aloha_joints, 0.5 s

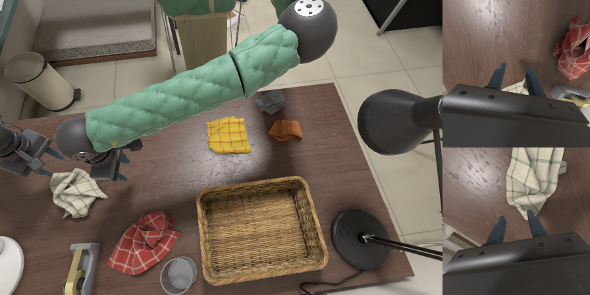R joints 95 68 -105 104 -91 79 -30, 733 -481 105, 0 1 -100, 91 -41 0, 45. L joints 92 1 -100 78 94 -80 -19, 775 -256 125, -1 0 -100, 100 -8 -1, 43. Torso joints 588. Base. Camera 997 16 740, -40 2 -92, 9 100 -1
[1.610, 0.023, -1.751, 1.360, 1.647, -1.399, -0.324, 0.39, 1.653, 1.194, -1.834, 1.817, -1.590, 1.375, -0.526, 0.41, 0.588, 0.000, 0.000, 0.000]

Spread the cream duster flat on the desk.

[1.546, -0.199, -1.763, 1.020, 1.639, -1.392, -0.541, 0.39, 1.636, 1.209, -1.859, 1.744, -1.591, 1.338, -0.285, 0.41, 0.589, 0.000, 0.000, 0.000]
